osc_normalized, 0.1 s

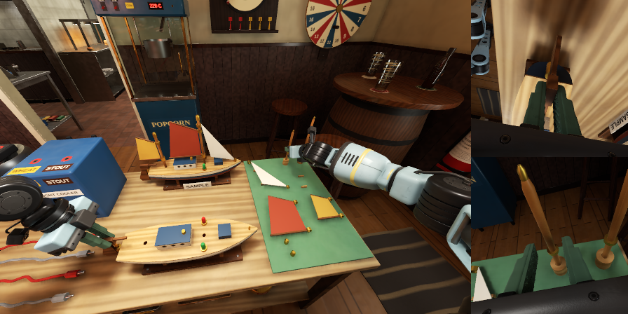R 779 -353 120, 86 4 -51, 4 -100 -1, 32. L 435 296 138, 0 -35 -94, 100 0 0, 11. Base. Head -8 39. Camera 188 -12 586, 77 -10 -63, -13 -99 0

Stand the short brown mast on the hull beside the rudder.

[0.037, 0.002, -0.006, 0.000, 0.000, 0.000, 0.42, 0.005, 0.001, -0.017, 0.000, 0.000, 0.000, 0.85, 0.000, 0.000, 0.000, 0.000, 0.000]
